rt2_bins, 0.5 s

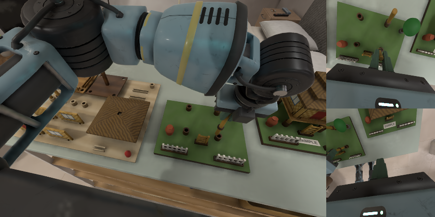R 421 -351 278, 0 -1 -100, -1 -100 1, 0. L 461 -115 140, 27 1 -96, 0 -100 -1, 11. Base. Head 11 51. Camera 195 15 466, 62 13 -78, 20 -98 0

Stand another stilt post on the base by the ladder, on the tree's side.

0 128 128 128 128 128 128 255 128 122 126 127 128 128 255 128 128 128 128 128
